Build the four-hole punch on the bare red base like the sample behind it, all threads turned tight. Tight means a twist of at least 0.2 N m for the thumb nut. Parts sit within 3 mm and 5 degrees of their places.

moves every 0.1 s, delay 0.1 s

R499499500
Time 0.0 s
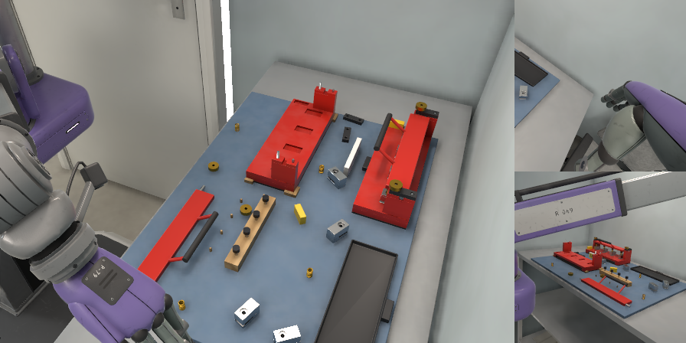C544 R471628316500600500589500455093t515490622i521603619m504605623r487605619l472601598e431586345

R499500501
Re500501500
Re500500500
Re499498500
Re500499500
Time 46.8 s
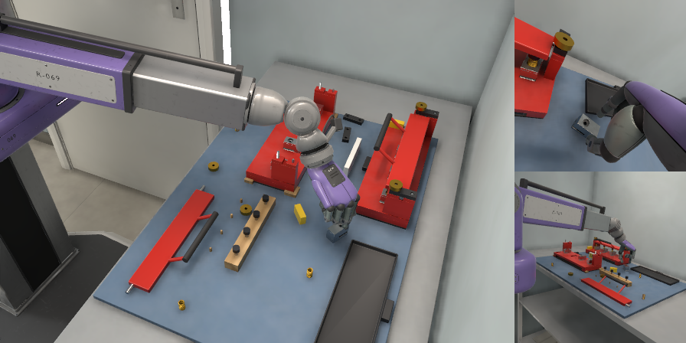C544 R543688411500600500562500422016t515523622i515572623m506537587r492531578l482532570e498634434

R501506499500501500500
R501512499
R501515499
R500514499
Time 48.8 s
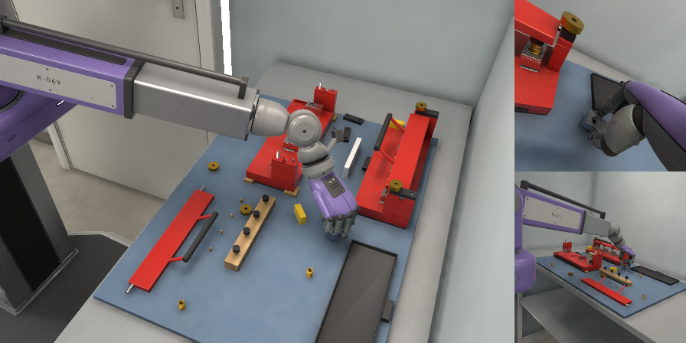C544 R544695411500600500562500421006t515532622i515570623m506536587r492531578l482532570e499640434

Rt501513495i502483497m500498496r500499496l501499497
Rt502520491i503477494m500498496l502499496
R499498500t502521491m500498496r500499496l502499496
Rt503522491i504477494m500498496r500499496l502500496
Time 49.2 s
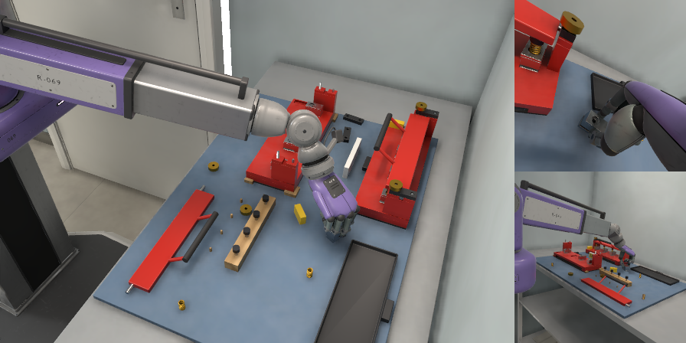C544 R544695411500600500562500421001t515533622i515565623m506535584r492530576l482531568e499641434

Rm500498496r500499496l501499496
Rm500499496r500499496l501499496
Rm501499496r500499496l501499496
Ri502479494m501499496r500499496
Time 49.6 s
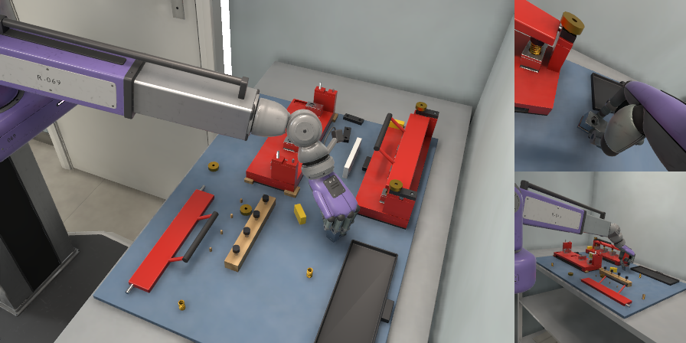C544 R544695411500600500562500421000t515533622i517564623m506533579r492529572l484530562e499640434

Rm500499496r500499496l500500498
Rm500499496r500499496
hold
R498496501m500500497r500500497l500501499
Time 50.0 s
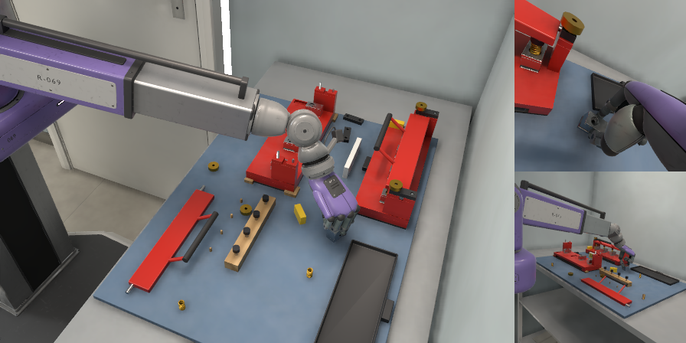C544 R544695411500600500562500421000t515533622i517563623m507531573r492528567l483530559e499640434

R498492502500498499500
R497484509500493499500
R496476519500486500500t504523490m500501498r500501498l501500500
R495470530500478500500
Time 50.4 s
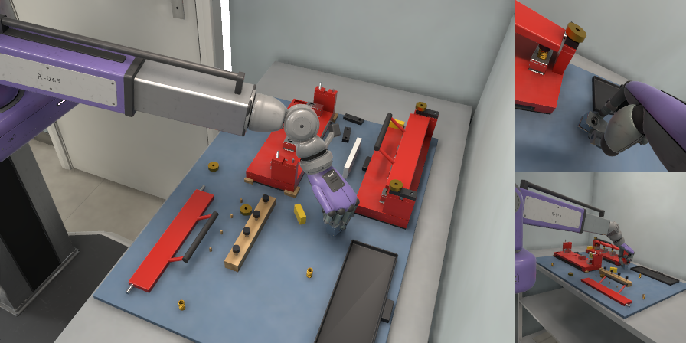C544 R543691414500600499566499425000t515533622i517563623m507532571r492528566l483531557e498638435

R493468538501471500500
R492470543501468500500
R492475546500466500500
R492483546500466499500
